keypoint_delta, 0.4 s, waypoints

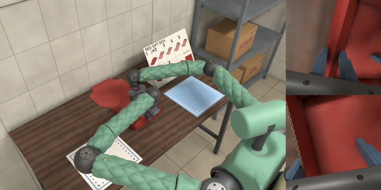R -17 1196 1215, 22 95 -23, -74 2 -67, 92. L 24 1168 1078, -12 98 13, -66 -18 73, 24. Base. Camera 1214, 0 68 74, 100 0 0

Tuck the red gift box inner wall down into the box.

R497512496509496508501505504 L515501483463475541476501525 B500500500
